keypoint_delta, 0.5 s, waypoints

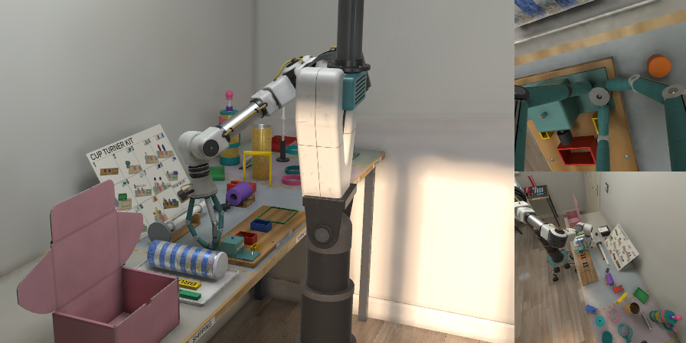R -124 833 1995, 16 98 -8, -35 13 93, 25, tips 0 -19 198, 17 4 198, -14 14 199. Base. Camera 869, 0 30 96, 100 0 0

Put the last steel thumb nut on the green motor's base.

R492462501511498482479505522t500488501i511511501m488502501 B500500500
